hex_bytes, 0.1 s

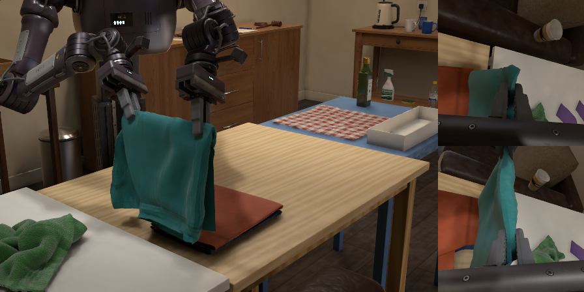R -186 318 1218, 32 61 -72, -55 -50 -67, 13. L -38 318 1096, -1 80 -60, -55 -50 -67, 8. Base. Camera 582, 0 30 95, 100 1 0

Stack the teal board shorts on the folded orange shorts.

7DF7BF8237F77FF7FCECD7E17C582E800800800F41800800800
